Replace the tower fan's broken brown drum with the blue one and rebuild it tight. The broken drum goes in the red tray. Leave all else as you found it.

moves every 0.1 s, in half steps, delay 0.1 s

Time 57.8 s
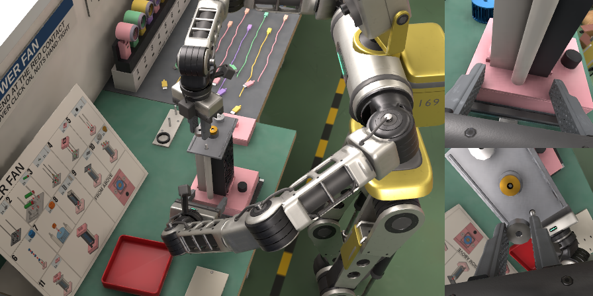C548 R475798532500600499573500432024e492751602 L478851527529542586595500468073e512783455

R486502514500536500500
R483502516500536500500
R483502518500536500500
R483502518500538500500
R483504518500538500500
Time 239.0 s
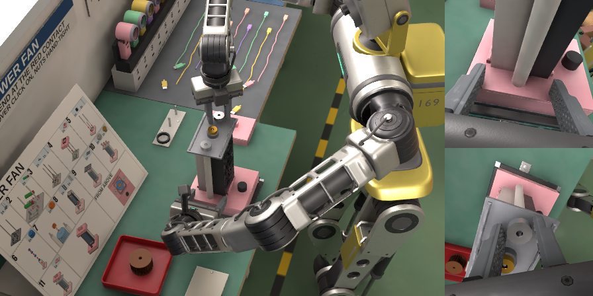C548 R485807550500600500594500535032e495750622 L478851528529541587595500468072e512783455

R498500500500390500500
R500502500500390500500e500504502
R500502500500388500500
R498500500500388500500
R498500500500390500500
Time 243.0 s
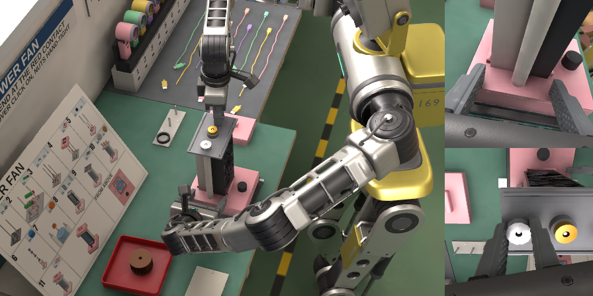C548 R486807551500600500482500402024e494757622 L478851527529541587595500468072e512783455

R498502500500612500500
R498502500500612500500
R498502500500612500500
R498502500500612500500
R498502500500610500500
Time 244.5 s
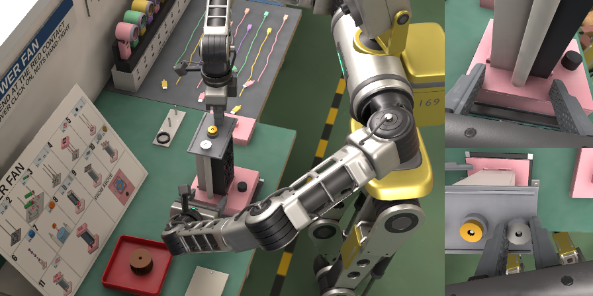C548 R486807551500600500517500599024e495752622 L478851528529541587595500468072e512783455

R498502500500612500500
R498502500500612500500
R498502500500610500500
R498502500500602500500
R498502500500566500500
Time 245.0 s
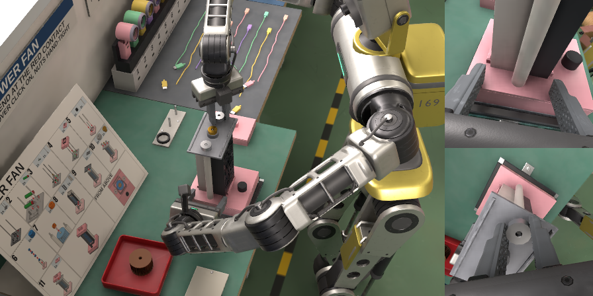C548 R486807551500600500594500535024e495750622 L478851527529541587595500468072e512783455

hold
hold
hold
R498502500500482500510
R498502500500460500508
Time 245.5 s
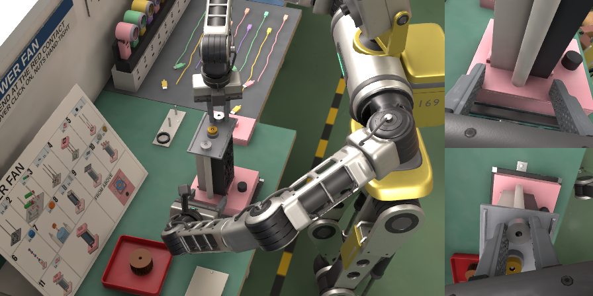C548 R486807551500600500600500506024e495750622 L478851527529541587595500468072e512783455

R498502500500430500500
R498500500500404500500
R498500500500392500500e500502502
R498500500500390500500
R500500500500388500500
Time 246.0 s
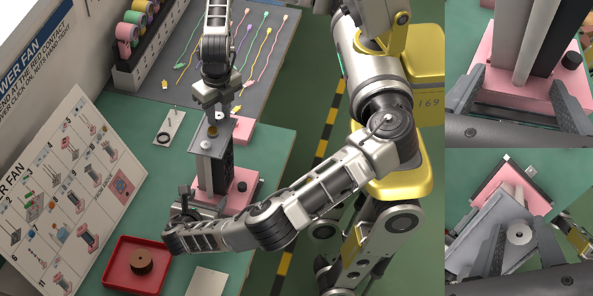C548 R485807551500600500572500569032e495751622 L478851527529541587595500468072e512783455

R500500500500388500500
R498500500500388500500
R498502500500390500500
R498502500500390500500
R500500500500388500500
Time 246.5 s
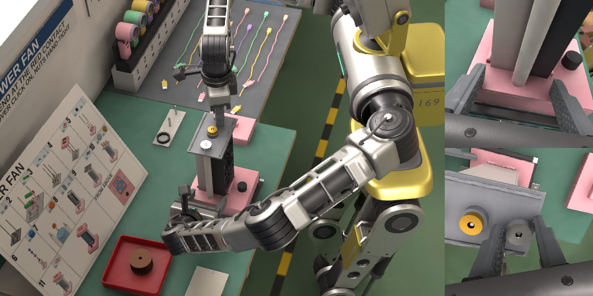C548 R485807551500600500476500597032e495753622 L478851527529541587595500468072e512783455

R500500500500388500500
R498502500500388500500
R498502500500390500500
R498500500500390500500e500500500
R500500500500388500500
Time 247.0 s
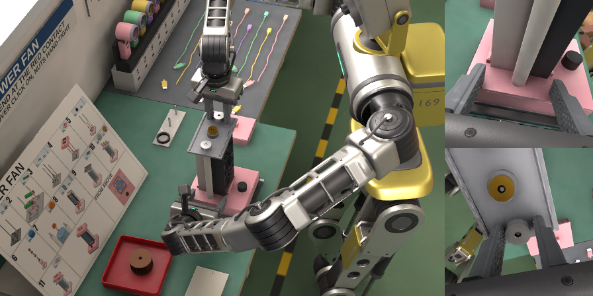C548 R485807551500600500404500528032e494756622 L478851527529541587595500468072e512783455

R498500500500388500500
R498502500500388500500
R498502498500390500500
R500500500500390500500
R500500500500388500500
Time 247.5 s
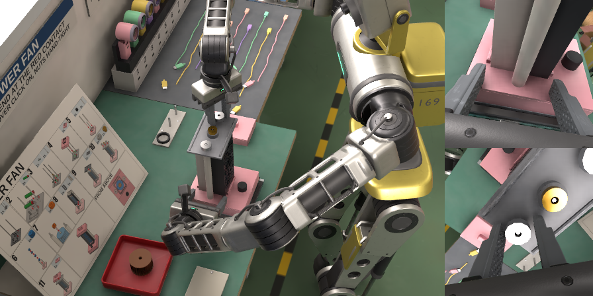C548 R485807551500600500427500431032e494757622 L478851528529541587595500468072e512783455

R498500500500388500500
R498500500500390500500
R498502500500390500500
R500502500502388500500
R500500500502388500500e500496500
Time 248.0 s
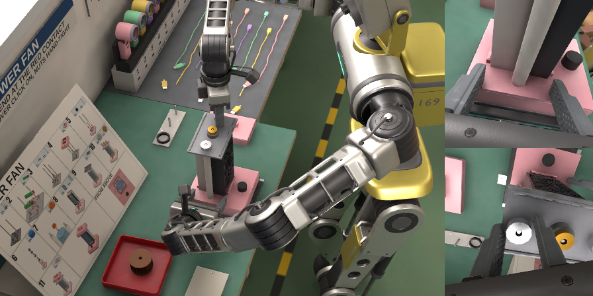C548 R485807551500600499523500403032e494758622 L478851527529541587595500468072e512783455

R498500500500388500500
R498500500500390500500
R498502500500398500500
R498502500500434500500
hold
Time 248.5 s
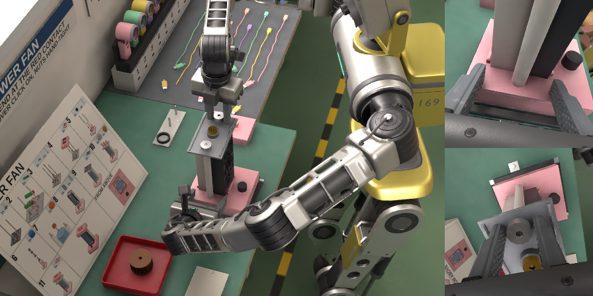C548 R485807551500600500595500469032e494759622 L478851528529541587595500468072e512783455

hold
R500500500
R500500500500502500467
R498500500500518500500
R498500500500538500500
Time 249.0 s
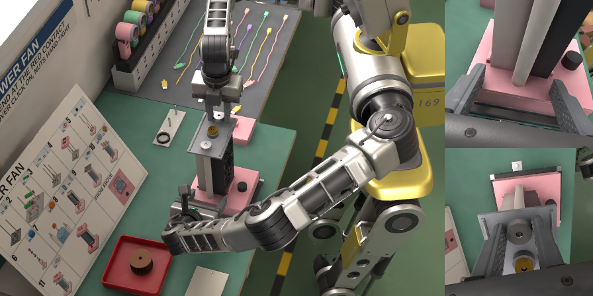C548 R486807551500600500598500478025e494759622 L478851527529541587595500468072e512783455

R498500500500570500500
R498500500500596500500
R498500500500608500500
R498500500500612500500e500488498
R498500500500612500500
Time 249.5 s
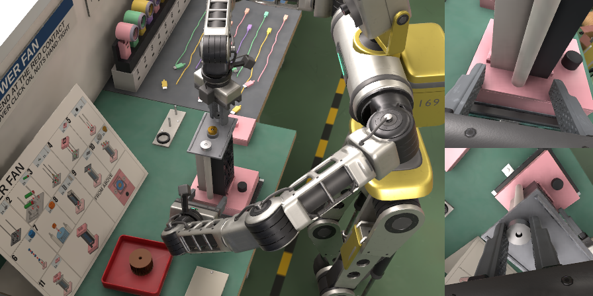C548 R486807551500600500561500421024e494759622 L478851527529541587595500468072e512783455

R498500500500612500500
R498500500500612500500
R498500500500610500500
R498500500498610500500
R498500500498612500500
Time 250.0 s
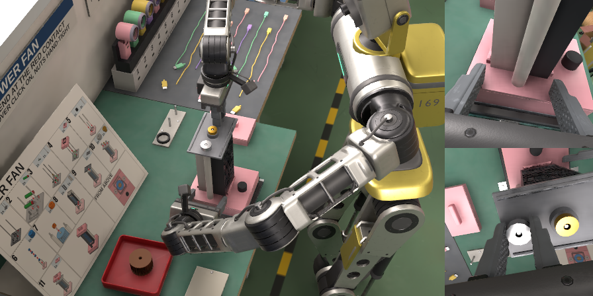C548 R486807551500600500462500407024e494757622 L478851527529541587595500468072e512783455

R498500500500612500500
R498500500498612500500
R498500500498612500500
R498500500500610500500e501490504
R498500500500610500500
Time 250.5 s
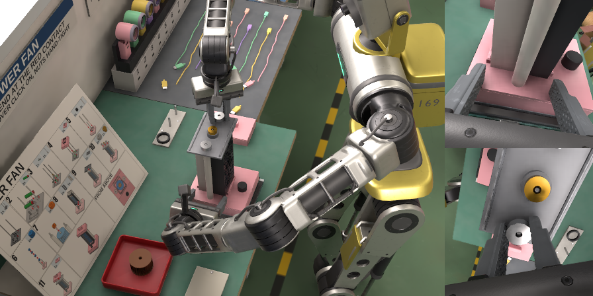C548 R486807551500600500401500487024e494756622 L478851527529541587595500468072e512783455

R498500500500612502500
R498500500500612502500
R498500500500612502500
R498500500500612502500
R498500500500610502500
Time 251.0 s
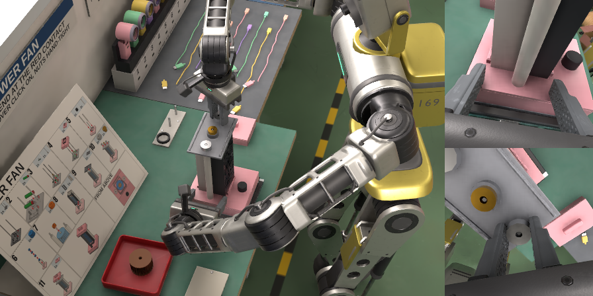C548 R486807551500600500439500579024e494754622 L478851527529541587595500468072e512783455

R498500500500610500500e502488502
R498500500500612500500
R498500500500612500500
R498500500500612500500
R498500500500612500500
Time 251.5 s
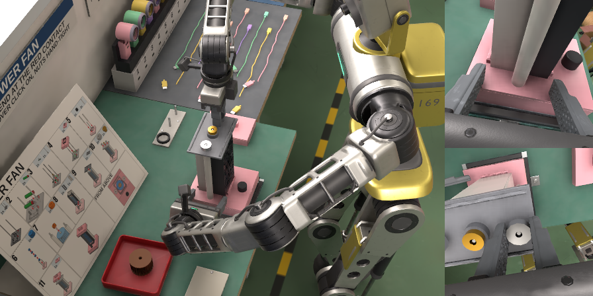C548 R486807551500600500537500593024e495752622 L478851527529541587595500468072e512783455

R498500500500610500500
R498500500500610500500
R498500500500604500500e502484498
R498500500500566500500
hold
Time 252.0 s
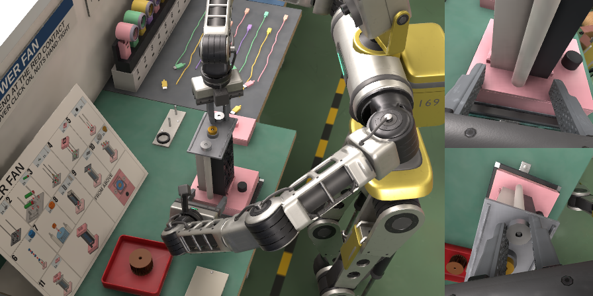C548 R486807551500600500599500517024e495750622 L478851528529541587595500468072e512783455

R498500500500504500500
hold
hold
R498500500500482500510
R498500500500460500508
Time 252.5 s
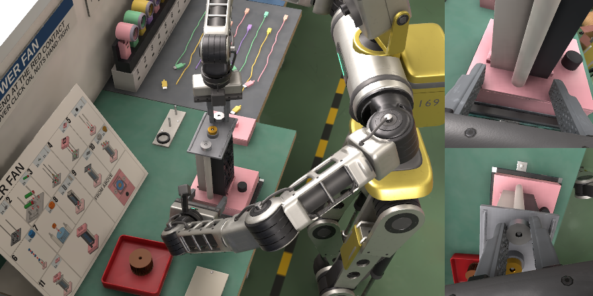C548 R486807551500600500600500506024e495749622 L478851527529541587595500468072e512783455

R498502500500430500500
R498502500500404500500
R500502500502392500500
R500500500502388500500
R500500500500388500500
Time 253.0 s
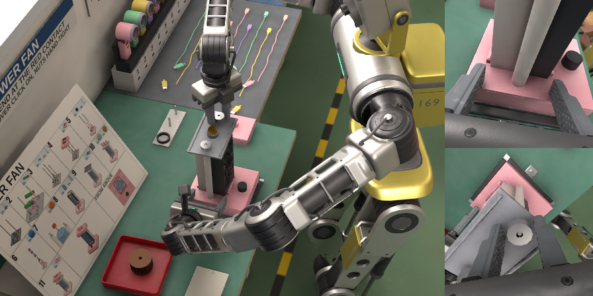C548 R485807551500600500572500569032e495751622 L478851528529541587595500468072e512783455

R498502500500388500500
R498502500500388500500
R498500500500390500500e500500500
R498500500500390500500
R498500500500388500500
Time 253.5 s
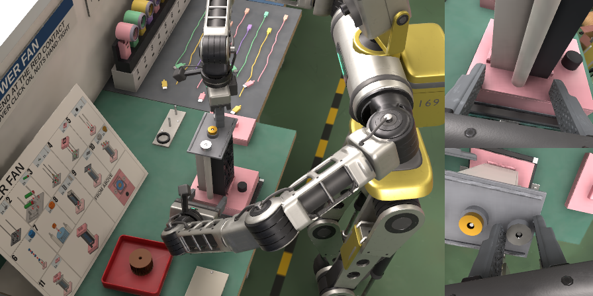C548 R485807551500600500476500597032e495753622 L478851527529541587595500468072e512783455

R500502500500388500500
R500502500500390500500
R498500500500390500500
R498500500500388500500
R498500500500388500500
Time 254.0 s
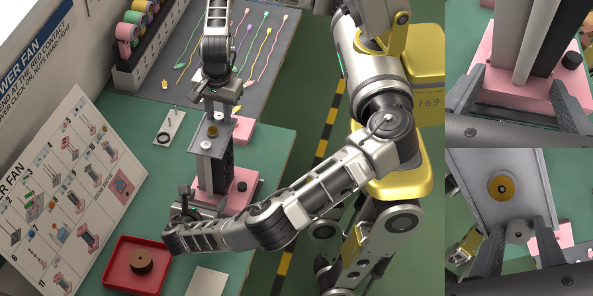C548 R485807551500600500404500529032e494755622 L478851527529541587595500468072e512783455

R500500500500388500500
R500502500500390500500
R498502500500390500500
R498500500502388500500e500496500
R498500500502388500500
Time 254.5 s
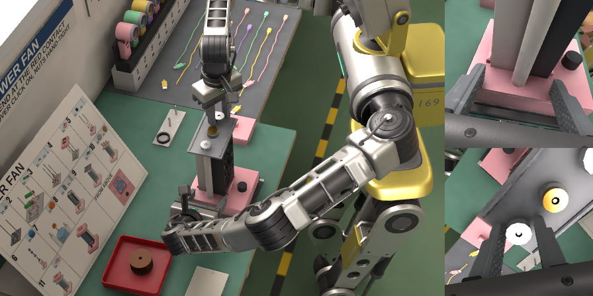C548 R485807551500600500427500431032e494757622 L478851527529541587595500468072e512783455

R500500498500390500500
R500502500500390500500
R498502502500388500500
R498500500500388500500
R498500498500390500500
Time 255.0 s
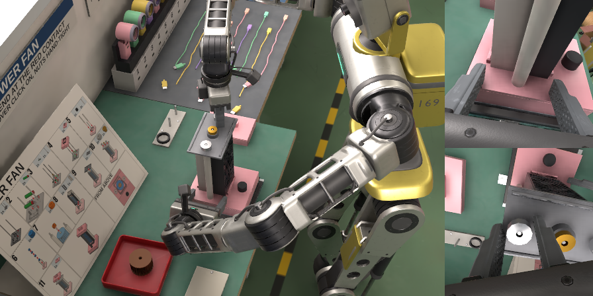C548 R485807551500600500523500403032e494758622 L478851528529541587595500468072e512783455

R500500498502388500500
R498502500502388500500
R498502500500396500500
R498500502500436500500
R498500502500478500500
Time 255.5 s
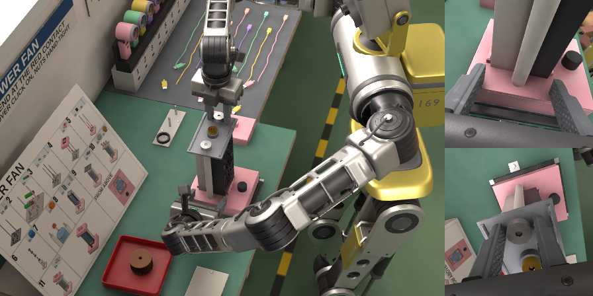C548 R485807550500600500595500469032e494759622 L478851527529541587595500468072e512783455

hold
hold
R500500498500518500467
R500500498500540500500
R500500500500570500500e500488498
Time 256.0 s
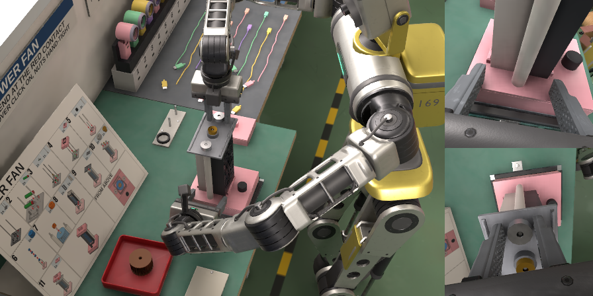C548 R485807551500600500596500474030e494759622 L478851527529541587595500468072e512783455

R498502500500596500500
R498502500500608500500
R498502500500612498500
R498502500500612500500
R498502500500610500500
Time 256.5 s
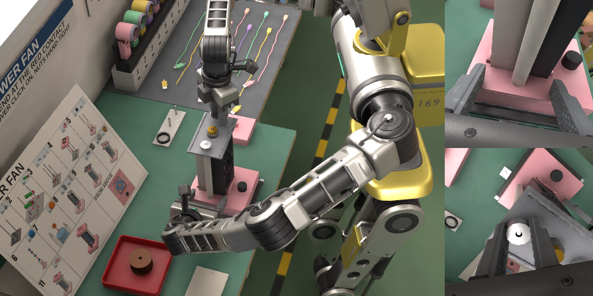C548 R486807551500600500543500410024e494758622 L478851527529541587595500468072e512783455

R498502500500610500500
R498502500498612500500
R498502500498612500500
R498502500498612500500
R498502500498612500500e501492504
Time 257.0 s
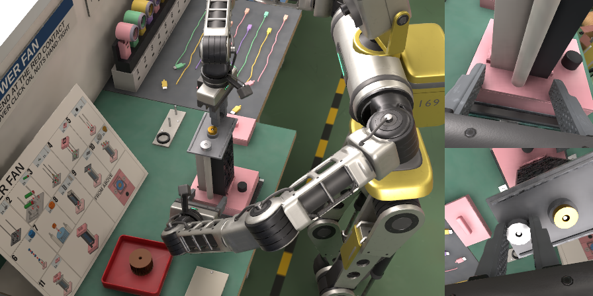C548 R486807551500600500444500417024e494757622 L478851527529541587595500468072e512783455

R498502500498612500500
R498502500498612500500
R498502500498610500500
R498502500500610502500
R498502500500612502500
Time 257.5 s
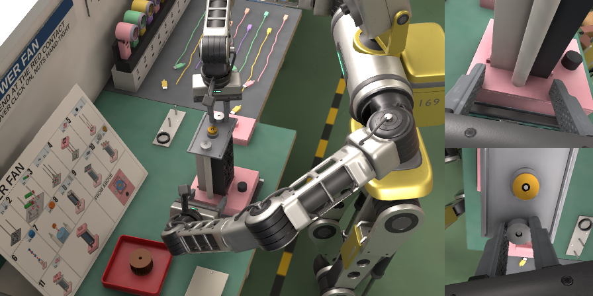C548 R486807551500600500400500507024e494755622 L478851527529541587595500468072e512783455

R498502500500612502500e502488502
R498502500500612502500
R498502500500612502500
R498502500500610502500
R498502500500610502500
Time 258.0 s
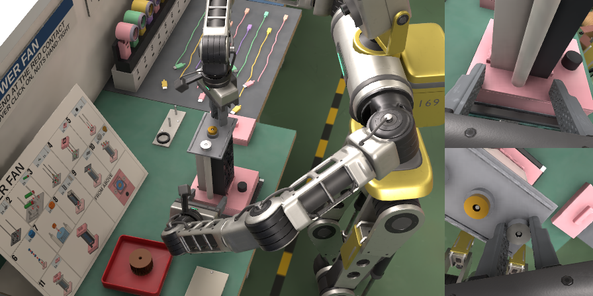C548 R486807551500600500456500590024e495753622 L478851528529541587595500468072e512783455

R498502500500612502500
R498502500500612500500
R498502500500610500500
R498502500500610500500
R498502500500612500500e502484500
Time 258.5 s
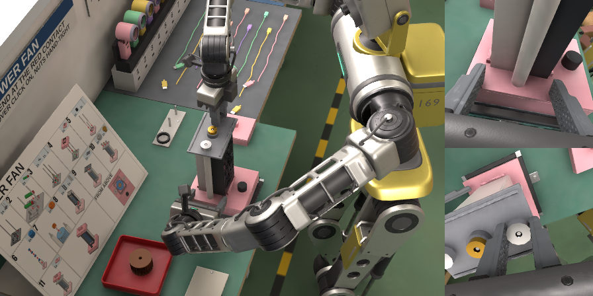C548 R486807551500600500555500583024e495752622 L478851527529541587595500468072e512783455

R498502500500612500500
R498502500500604500500
R498500500500566500500
hold
hold
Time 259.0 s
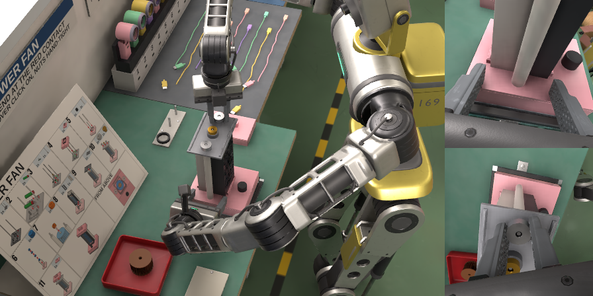C548 R486807551500600500600500508024e495749622 L478851527529541587595500468072e512783455

hold
R498500500500482500510
R498500500500460500508
R498502500502430500500
R498502500502404500500
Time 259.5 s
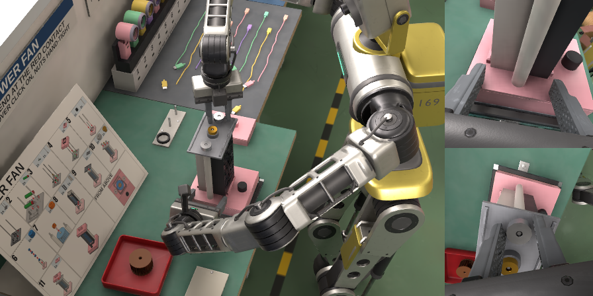C548 R486807551500600500598500521032e495750622 L478851528529541587595500468072e512783455

R500500500500392500500
R500500500500390500500
R498502500500388500500
R498502500500388500500e500502500
R498500500500388500500
